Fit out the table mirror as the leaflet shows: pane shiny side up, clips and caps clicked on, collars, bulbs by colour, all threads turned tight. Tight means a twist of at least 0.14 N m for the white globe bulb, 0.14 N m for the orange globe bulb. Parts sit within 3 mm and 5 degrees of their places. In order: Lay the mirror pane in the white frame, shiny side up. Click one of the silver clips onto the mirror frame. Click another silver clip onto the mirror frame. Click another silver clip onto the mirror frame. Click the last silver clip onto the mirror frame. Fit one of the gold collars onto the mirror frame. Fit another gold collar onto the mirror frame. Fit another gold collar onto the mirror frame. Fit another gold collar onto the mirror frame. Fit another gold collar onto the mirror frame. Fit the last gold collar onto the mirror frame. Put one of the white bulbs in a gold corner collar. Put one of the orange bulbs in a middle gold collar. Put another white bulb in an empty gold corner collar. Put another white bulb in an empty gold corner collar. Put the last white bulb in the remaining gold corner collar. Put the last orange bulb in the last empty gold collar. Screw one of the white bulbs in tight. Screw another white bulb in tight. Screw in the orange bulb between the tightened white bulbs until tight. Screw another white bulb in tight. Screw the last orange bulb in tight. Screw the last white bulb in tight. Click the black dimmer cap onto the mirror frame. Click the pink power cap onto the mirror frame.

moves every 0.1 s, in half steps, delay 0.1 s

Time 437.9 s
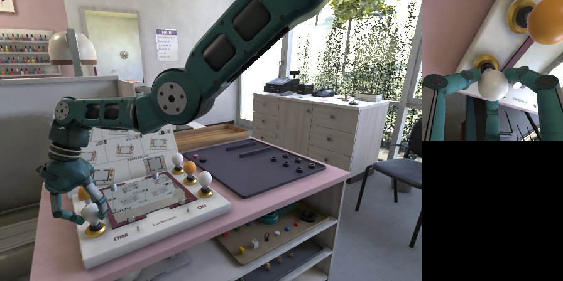C517 R426584378520597517575474561042t500472652i525515653m474515653e488512357

R506500498500420500500t500491500i507504499m493504499
R506502498500396500500t500486500i512507500m486508499
R506502498500384500500t500487500m488507500
R506500501500382497500
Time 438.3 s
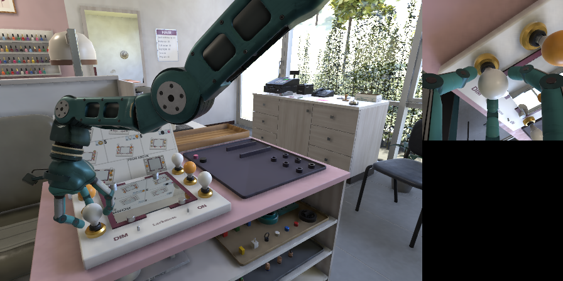C517 R426584378506597525527474593062t500461652i534519652m465520652e488512357

R506500501500382497500
R503500500499380498500
R504500502500380500500
R504498502500382500500
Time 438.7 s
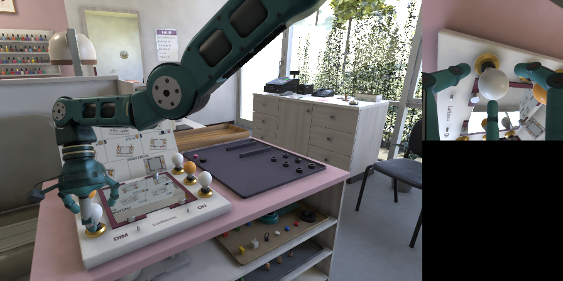C517 R426584378486597522448474581073t500456652i538522652m461523652e486510357

R507492502500382500500
R505484503502382499500
R508472507502380499500
R508462507502380499500
